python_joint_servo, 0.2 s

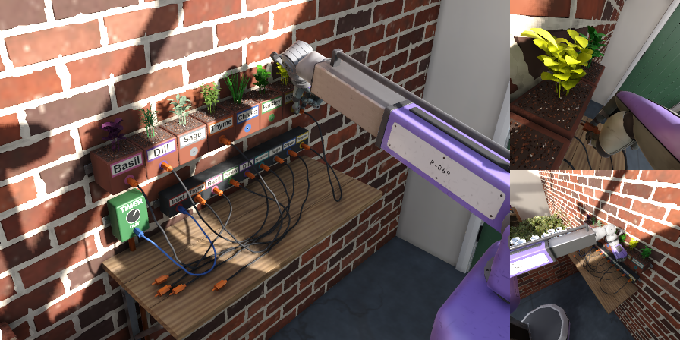R joints 12 98 210 -31 -80 91, 782 -247 266, 30 5 -95, -10 -99 -9, 0, tips 15 39 122, 16 62 122, 7 33 70, -8 29 64, -17 31 57. Torso joints 709. Base. Camera -27 817 878, 58 -62 -53, -73 -68 0
arm.servo_j([0.215, 1.706, 0.210, -0.538, -1.389, 1.583])
arm.gripper.move(0.000)
arm.move_thumb(0.015, 0.039, 0.122)
arm.move_index(0.016, 0.062, 0.122)
arm.move_middle(0.007, 0.033, 0.070)
arm.move_ring(-0.008, 0.029, 0.064)
arm.move_little(-0.017, 0.031, 0.057)
torso.move(0.709)
base.move(0.000, 0.000, 0.000)

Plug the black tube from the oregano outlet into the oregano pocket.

arm.servo_j([0.211, 1.703, 0.220, -0.550, -1.408, 1.619])
arm.move_thumb(0.019, 0.065, 0.108)
arm.move_index(0.022, 0.031, 0.110)
arm.move_ring(-0.008, 0.030, 0.063)
arm.move_little(-0.016, 0.031, 0.057)
